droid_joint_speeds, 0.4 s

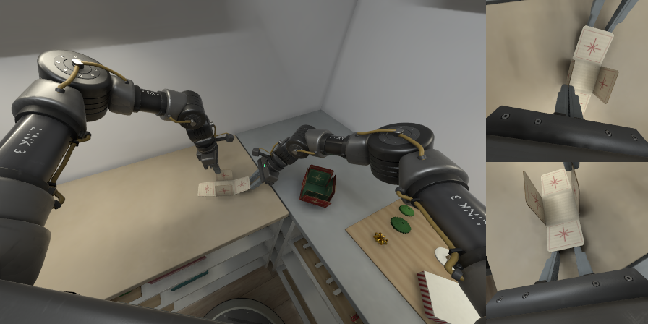R joints 84 5 -117 63 -33 29 -122, 582 40 823, -13 57 -81, 98 22 -1, 28. L joints 101 22 -127 87 -48 14 -100, 590 182 872, 4 -17 -99, -97 -23 0, 0. Torso joints 729. Base. Camera 129 11 1425, 68 10 -73, 14 -99 0

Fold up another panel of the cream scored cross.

[-0.04, 0.05, 0.08, 0.00, 0.08, 0.08, 0.00, 0.74, 0.00, 0.00, 0.00, 0.00, 0.00, 0.00, 0.00, 1.00, 0.000, 0.000, 0.000, 0.000]
